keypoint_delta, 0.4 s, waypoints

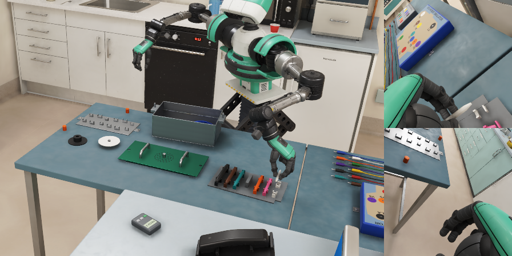R -204 778 2212, 1 100 0, -74 0 -68, 25, tips 15 27 125, 24 67 126, 6 66 125, -10 40 66, -21 39 60. L 347 828 1334, -5 100 2, -92 -5 38, 3, tips 15 -38 125, 23 -56 125, 6 -55 126, -10 -42 56, -22 -42 51. Base. Camera 1750, 3 45 89, 100 -6 0

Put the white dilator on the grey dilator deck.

R500500500504500503497500497t500500500i500501500m500500500r500500500l500500500 L501525497502500500494500503t500488496i499506498m500507497r500500500l500500500 B500500500
